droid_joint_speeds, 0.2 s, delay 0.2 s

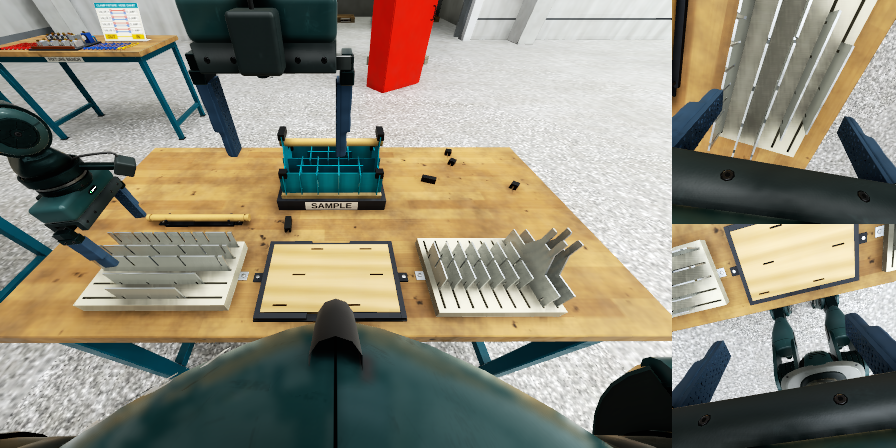R joints 126 6 -88 87 -54 96 -96, 348 55 378, 0 0 -100, 0 -100 0, 110. L joints 70 81 -65 110 90 -95 -54, 390 404 168, 0 -2 -100, -99 -14 0, 110. Torso joints 444. Base. Head 0 48. Camera 108 0 510, 67 0 -74, 0 -100 0

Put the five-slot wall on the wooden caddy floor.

[0.00, 0.00, 0.00, -0.01, 0.00, 0.00, 0.00, 0.00, 0.07, -0.02, -0.07, -0.02, 0.01, -0.01, -0.04, 0.00, -0.001, 0.000, 0.000, 0.00, 0.00, 0.00]
